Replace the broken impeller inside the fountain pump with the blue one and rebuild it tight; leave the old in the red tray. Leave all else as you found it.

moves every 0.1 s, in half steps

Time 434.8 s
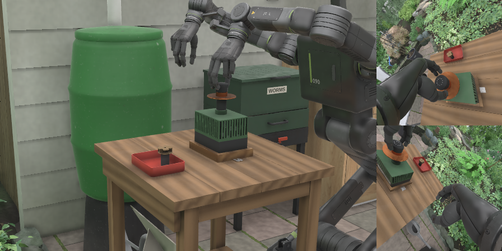C516 R499569714500600500443500418045t515517624i524577625m506577625r490540566l479539560e537542805 L526577652500600500549500587052t515487625i524420625m507420625r490459565l478461559e598530617

L504498501500382498500r500501501e452468608
L504494499500394500500
L504498501500414500500
L504500499500436500500e473508555
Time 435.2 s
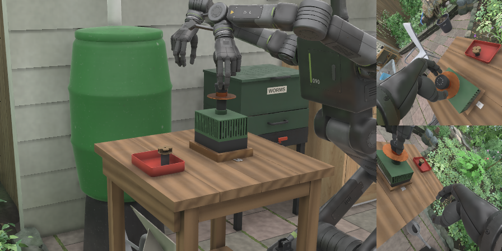C516 R499569714500600500443500418045t515517624i524577625m506577625r490540566l479539560e537542805 L526577652500600500483500599052t515487625i524420625m507420625r490460566l478461560e589528634

L504500499500456500500e483496546
L504496499500478500500
hold
hold
hold
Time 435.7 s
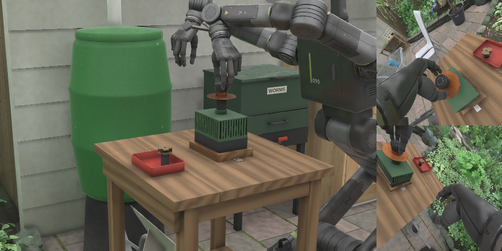C516 R499569714500600500443500418045t515517624i524577625m506577625r490540566l479539560e537542805 L526577652500600500469500595052t515487625i524420625m507420625r490460566l478461560e588527640

Lt500495500i500505500m500504500
Lt500490500i500510500m500510500
L504498501t500496500i500501500m500501500
L504498501500502500500t501488498i499505499m499505499r500500498l501500498
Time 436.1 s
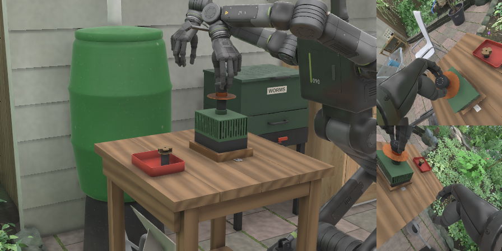C516 R499569714500600500443500418045t515517624i524577625m506577625r490540566l479539560e537542805 L526577652500600500469500595041t515480625i524425625m507425625r490460566l478461560e588527640

Lt501479495i498510498m499509497r500500497
L504498499500504500500t502472492i498515497m499514496l501500497
L504498499500516500500t502474492m500513496r500500497
L504496499500530500500t502473492i499516497m500514496r500500497l500500498e509504474
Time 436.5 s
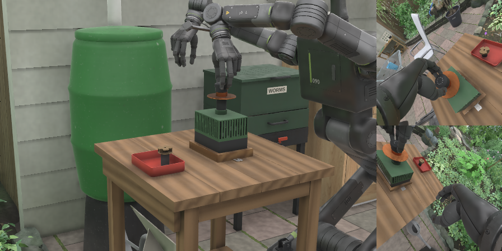C516 R499569714500600500443500418045t515517624i524577625m506577625r490540566l479539560e537542805 L526577652500600500476500597035t516477624i523426625m506427625r491460562l479460556e588527639

L503498497500552500500r500500497l500500498
L503498497500572502500r500500497l500500498
L502498500500592502500m500513496r500500497l500499498
L502498500500606500500e551490422
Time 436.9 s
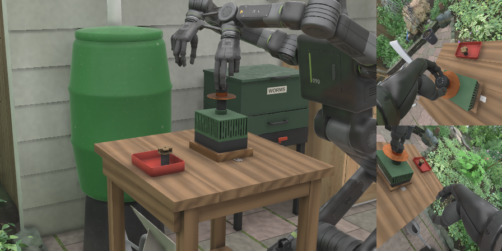C516 R499569714500600500443500418045t515517624i524577625m506577625r490540566l479539560e537542805 L526577652500600500528500596035t515478624i524427625m506428625r491460559l479460554e594526628

L502498500502612500500r499499498l500499498
L502498500502614500500e559512412
L502498500500612500500
L502498502500616500500r500499499l500499499e553538421
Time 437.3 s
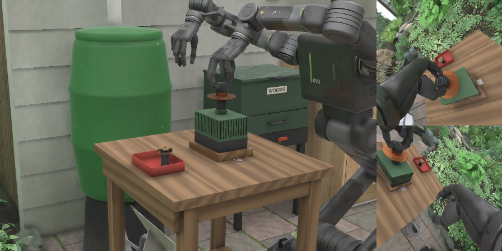C516 R499569714500600500443500418045t515517624i524577625m506577625r490540566l479539560e537542805 L526577652501600500582500557035t515478624i524427625m506428625r490459557l478459552e605527611

L502498502500616500500
L502498502502614500500
L502498502502610502500r500498499e521558457
L502498502502608502500
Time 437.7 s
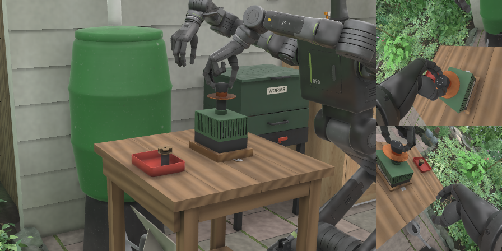C516 R499569714500600500443500418045t515517624i524577625m506577625r490540566l479539560e537542805 L526577652501600500597500475035t516478624i524427625m505428625r490458556l478458551e612538599

L502498502500598502500
L503498503500590500500
L503498505500574500500t497472491m501511496
L505498505500558500500
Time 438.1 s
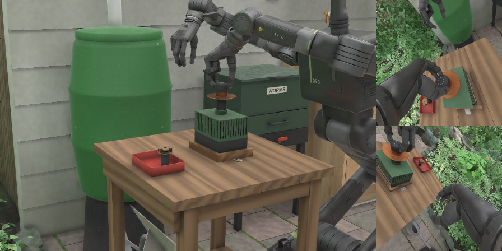C516 R499569714500600500443500418045t515517624i524577625m506577625r490540566l479539560e537542805 L526577652500600501570500428034t522478624i524428625m505430625r490457556l478458551e608548599

L505498505500536500500t492471491m501509497
hold
Lt489472491i499513496
hold
Lt487473491i499513497
Lt493484496i499508498m501506498
L504498501498502500500t499497500i500501500m500501500
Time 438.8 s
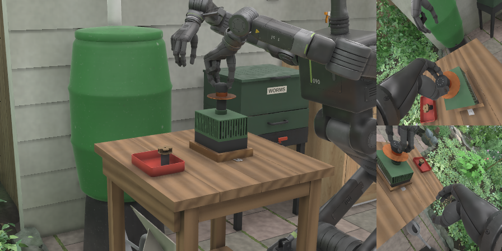C516 R499569714500600500443500418045t515517624i524577625m506577625r490540566l479539560e538542805 L526577652500600501562501422033t523478624i524429625m504430624r490457556l478458551e606550600

Lt500501500i500499500m500499500
L504500501t500501500i500498500m500498500
L504494501t499501500i500498500m500498500
L504476499t500502500i500497500m500498500
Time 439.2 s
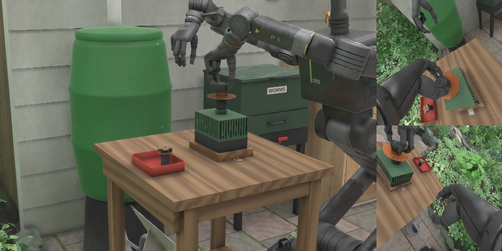C516 R499569714500600500443500418045t515517624i524577625m506577625r490540566l479539560e538542805 L526577652500600500561500421039t523481625i524427625m504427625r490457556l478458551e606550600

L505454495500496500500t497507500i500493500m501493500r500502502l500501502e503470505
L514430487500486500500t495512499i500488500m501487500r500501504l500502503
L528424476500474500500t494513499i500487500m501486500r500503505l501503504
L545436462500464500500t495509500m501491500r500501506l501501504
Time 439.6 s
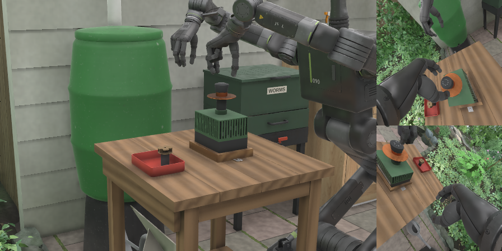C516 R499569714500600500443500418045t515517624i524577625m506577625r490540566l479539560e538542805 L528565650500600500568500427062t519492624i524414625m505415625r490459560l478460554e609543600

L555454449500460500500l500500503
L558470445500460500500r500499503l500500503
L556478447500460500500t499500500r500500502e571480469
L555486449500460498500r500500502
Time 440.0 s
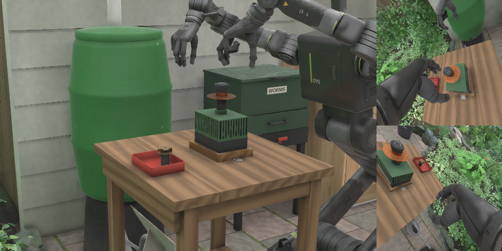C516 R499569714500600500443500418045t515517624i524577625m506577625r490540566l479539560e537542805 L537559641499600500584501445070t516496624i524411625m506411625r490459564l478461558e623539593

L557488449500458498500l501500501
L562490444500458500500
L562492444500462500500l500500501
L558494447500468500500
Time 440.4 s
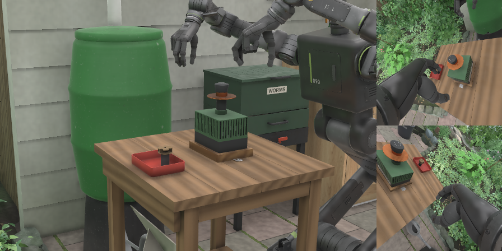C516 R499569714500600500443500418045t515517624i524577625m506577625r490540566l479539560e537542805 L548557631499600500596501471070t515496624i524411625m506411625r490459566l479461559e637538587

L550496455500476498500e555498488
L536498468500484498500
L524498480500492500500
L514498489500496500500
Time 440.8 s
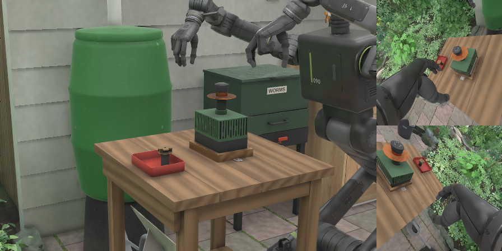C516 R499569714500600500443500418045t515517624i524577625m506577625r490540566l479539560e537542805 L557557623500600500599500486070t515496624i524411625m506411625r490459566l478461560e646538585

L509498492
hold
hold
hold
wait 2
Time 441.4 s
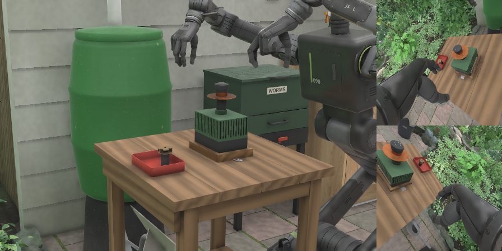C516 R499569714500600500443500418045t515517624i524577625m506577625r490540566l479539560e537542805 L558557621500600500599500487070t515496624i524411625m506411625r490459566l478461560e647538585

L500498502
hold
hold
hold
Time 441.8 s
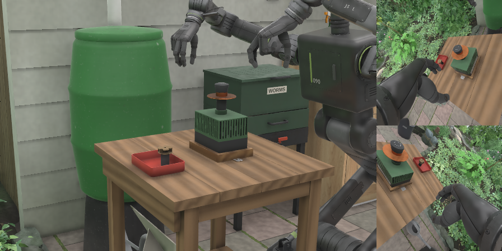C516 R499569714500600500443500418045t515517624i524577625m506577625r490540566l479539560e537542805 L558557622500600500599500487070t515496624i524411625m506411625r490459566l478461560e647538585

hold
hold
hold
hold
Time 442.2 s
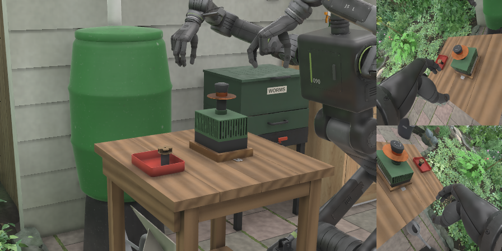C516 R499569714500600500443500418045t515517624i524577625m506577625r490540566l479539560e537542805 L558557622500600500599500487070t515496624i524411625m506411625r490459566l478461560e647538585

hold
hold
hold
hold
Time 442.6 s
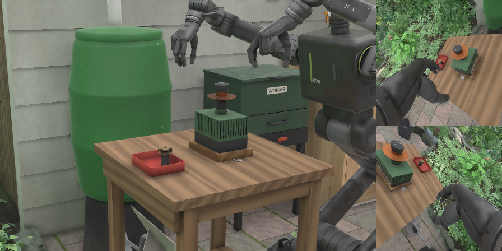C516 R499569714500600500443500418045t515517624i524577625m506577625r490540566l479539560e537542805 L558557622500600500599500487070t515496624i524411625m506411625r490459566l478461560e647538585

done
